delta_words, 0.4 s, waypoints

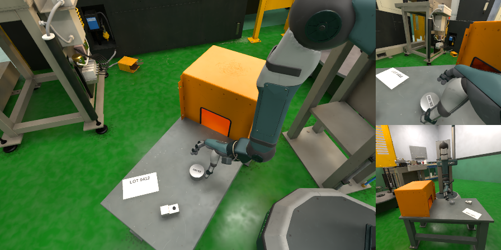R 22 650 373, -52 82 -23, -40 0 92, 86, tips 15 -4 124, 21 97 125, 4 97 125. Camera 722, -3 76 65, 100 4 0

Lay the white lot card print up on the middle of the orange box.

R left 6 down 10 near 2 tipaway 0 close 7t500505500i500495500m500495500
